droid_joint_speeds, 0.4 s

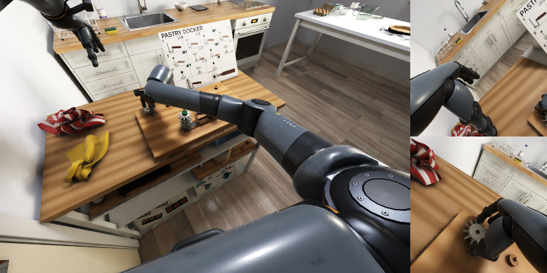R joints 66 22 -59 68 53 -55 43, 707 63 45, -9 20 -98, 94 33 -2, 22, tips 17 19 123, 26 71 124, 6 44 69, -13 40 61. L joints 95 46 -71 43 -97 68 -162, 770 174 280, 0 0 -100, -100 0 0, 96, tips 17 13 122, 29 -106 123, 6 -107 125, -18 -107 121. Torso joints 655. Camera 121 -23 523, 58 -19 -79, -31 -95 0

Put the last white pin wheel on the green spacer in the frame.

[0.05, 0.14, 0.02, 0.20, 0.09, -0.10, -0.01, 0.94, 0.000, 0.000, 0.000, 0.000, 0.000, 0.000, 0.000, 0.000, -0.008, 0.000, 0.001, -0.004, 0.00, 0.01, 0.00, 0.03, 0.00, 0.00, 0.02, 0.00, 0.000, 0.000, 0.000, 0.000, 0.000, 0.000, 0.000, 0.000, 0.000, 0.000, 0.000, 0.000, 0.002]
